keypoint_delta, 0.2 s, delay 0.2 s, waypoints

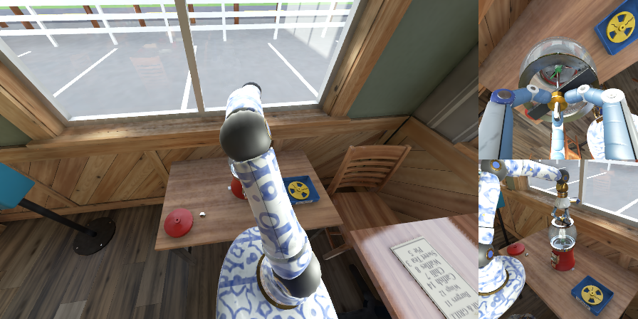R 39 518 548, -1 100 1, 45 1 -89, 24, tips 0 -20 131, 17 9 131, -19 10 131. Base. Head -7 49. Camera 884, 0 75 66, 100 0 0

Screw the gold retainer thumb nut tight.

R500498502505500486495500514t500501500i498499499m502499500 B500500499
